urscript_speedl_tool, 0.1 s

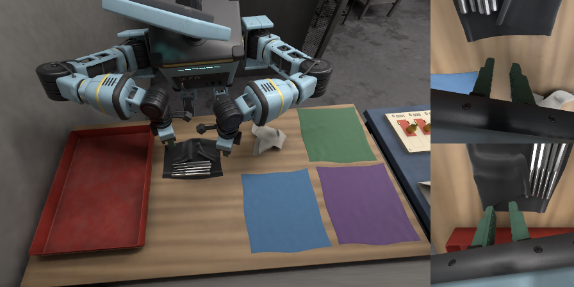R -191 652 395, 0 100 -3, 32 -3 -95, 20. L 18 659 359, 0 100 -1, 27 1 96, 24. Base. Camera 1597, -3 86 51, 100 4 0

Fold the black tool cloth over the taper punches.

speedl(in_tool([-0.129, 0.049, -0.001, 0.12, 0.02, -0.22]), a=5) # right
rq_move(208) # right
speedl(in_tool([0.117, -0.007, 0.032, -0.01, -0.01, 0.19]), a=5) # left
rq_move(199) # left
set_base([0.000, 0.000, 0.00])
